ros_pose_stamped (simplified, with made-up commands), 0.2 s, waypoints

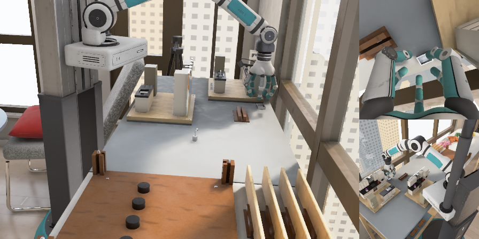R 672 266 56, 0 -2 -100, 87 49 -1, 58, tips 0 -37 147, 35 -11 147, 22 30 147, -22 30 147, -35 -12 147. Base. Camera 880 -1241 518, -33 87 -37, 93 37 4
pose: {position: {x: 0.6722, y: 0.2655, z: 0.0558}, orientation: {x: 0.507, y: 0.862, z: -0.008, w: 0.003}}
gripper: {position: 0.0579}
thumb: {thumb_x: 0.0000, thumb_y: -0.0372, thumb_z: 0.1466}
index: {index_x: 0.0352, index_y: -0.0112, index_z: 0.1469}
middle: {middle_x: 0.0217, middle_y: 0.0297, middle_z: 0.1466}
ring: {ring_x: -0.0217, ring_y: 0.0297, ring_z: 0.1465}
little: {little_x: -0.0352, little_y: -0.0116, little_z: 0.1465}
base: {forward: 0.0000, left: 0.0000, turn_left: 0.000}

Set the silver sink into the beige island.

pose: {position: {x: 0.6841, y: 0.2788, z: 0.0398}, orientation: {x: 0.565, y: 0.825, z: 0.000, w: -0.001}}
thumb: {thumb_x: 0.0000, thumb_y: -0.0379, thumb_z: 0.1470}
index: {index_x: 0.0356, index_y: -0.0113, index_z: 0.1470}
middle: {middle_x: 0.0220, middle_y: 0.0299, middle_z: 0.1467}
ring: {ring_x: -0.0221, ring_y: 0.0304, ring_z: 0.1467}
little: {little_x: -0.0355, little_y: -0.0118, little_z: 0.1467}
base: {forward: -0.0001, left: -0.0007, turn_left: 0.000}
